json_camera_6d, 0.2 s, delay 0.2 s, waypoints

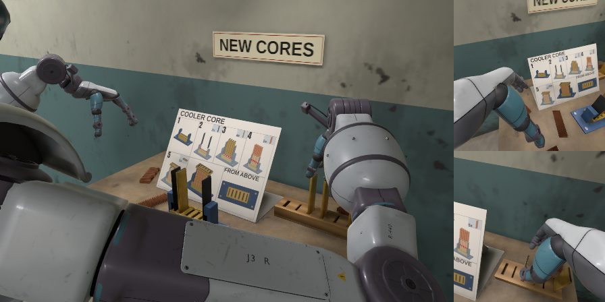R 257 46 1011, -31 77 56, 59 -30 75, 35, tips 21 20 153, 21 96 155, 8 54 93. L -364 -84 1163, 36 93 12, -58 32 -75, 119, tips 21 14 152, 30 -130 154, 6 -130 154. Base. Camera 612, -1 -93 -38
{"right": {"position": [0.257, 0.046, 1.011], "rotation": [-0.745, -0.562, 0.360, 0.590, -0.302, 0.749], "gripper": 0.035, "thumb": [0.021, 0.020, 0.153], "index": [0.021, 0.096, 0.155], "middle": [0.008, 0.054, 0.093]}, "left": {"position": [-0.364, -0.084, 1.163], "rotation": [0.735, -0.200, -0.648, -0.576, 0.320, -0.752], "gripper": 0.119, "thumb": [0.021, 0.014, 0.152], "index": [0.030, -0.130, 0.154], "middle": [0.006, -0.130, 0.154]}, "base": [0.000, 0.000, 0.000]}

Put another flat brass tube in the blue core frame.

{"right": {"position": [0.259, 0.079, 1.026], "rotation": [-0.745, -0.561, 0.362, 0.593, -0.308, 0.744], "gripper": 0.035, "thumb": [0.022, 0.021, 0.153], "index": [0.021, 0.096, 0.155], "middle": [0.008, 0.055, 0.092]}, "left": {"position": [-0.365, -0.084, 1.164], "rotation": [0.735, -0.200, -0.648, -0.576, 0.319, -0.752], "gripper": 0.119, "thumb": [0.021, 0.013, 0.152], "index": [0.030, -0.130, 0.154], "middle": [0.006, -0.130, 0.154]}, "base": [0.000, 0.000, 0.000]}
